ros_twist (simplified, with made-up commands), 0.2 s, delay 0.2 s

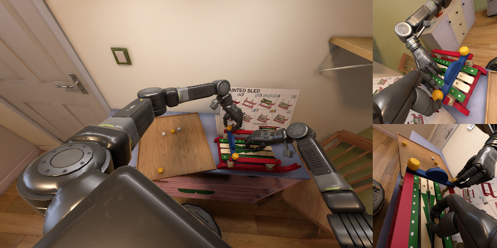R 528 -49 80, 1 1 -100, -1 100 1, 15, tips 16 32 125, 24 63 125, 7 62 125, -10 40 66, -22 39 59. L 538 96 148, 0 0 -100, -6 100 0, 20, tips 16 -29 124, 23 -66 125, 5 -63 125, -10 -41 58, -21 -40 53. Base. Head 34 49. Camera 55 46 658, 54 37 -75, 57 -82 0

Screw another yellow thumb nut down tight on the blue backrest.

right_twist: {linear: {x: 0.002, y: -0.002, z: -0.001}, angular: {x: 0.01, y: 0.01, z: 0.00}}
right_gripper: {position: 0.026}
right_thumb: {thumb_x: 0.000, thumb_y: 0.000, thumb_z: 0.000}
right_index: {index_x: -0.003, index_y: -0.005, index_z: -0.001}
right_middle: {middle_x: 0.000, middle_y: 0.000, middle_z: 0.000}
right_ring: {ring_x: 0.000, ring_y: 0.000, ring_z: 0.000}
right_little: {little_x: 0.000, little_y: 0.000, little_z: 0.000}
left_twist: {linear: {x: -0.001, y: -0.004, z: 0.001}, angular: {x: -0.01, y: 0.00, z: -0.33}}
left_gripper: {position: 0.006}
left_thumb: {thumb_x: -0.004, thumb_y: 0.013, thumb_z: 0.005}
left_index: {index_x: -0.001, index_y: -0.006, index_z: 0.004}
left_middle: {middle_x: 0.004, middle_y: -0.009, middle_z: 0.002}
left_ring: {ring_x: -0.005, ring_y: -0.004, ring_z: -0.004}
left_little: {little_x: 0.000, little_y: 0.000, little_z: 0.000}
cmd_vel: {linear: {x: 0.000, y: 0.000}, angular: {z: 0.00}}
head: {pan: 0.00, tilt: 0.00}
